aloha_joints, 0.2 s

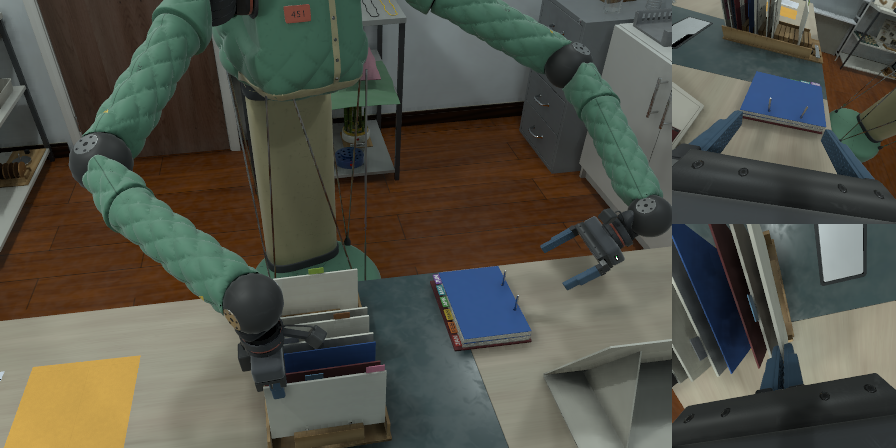R joints 65 41 -66 69 73 -86 -52, 956 -385 178, 2 8 -100, 97 -24 0, 3. L joints 58 44 -71 67 129 -79 82, 857 282 127, -23 -81 -54, -96 27 0, 110. Torso joints 779. Base. Camera 1575 -504 1012, -74 28 -62, 38 92 -3
[1.009, 0.766, -1.231, 1.165, 2.250, -1.371, 1.435, 1.00, 1.136, 0.712, -1.147, 1.196, 1.280, -1.507, -0.912, 0.03, 0.779, 0.000, 0.000, 0.000]

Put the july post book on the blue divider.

[1.009, 0.766, -1.231, 1.166, 2.250, -1.371, 1.436, 1.00, 1.181, 0.731, -1.136, 1.234, 1.306, -1.560, -0.894, 0.00, 0.779, 0.000, 0.000, 0.000]
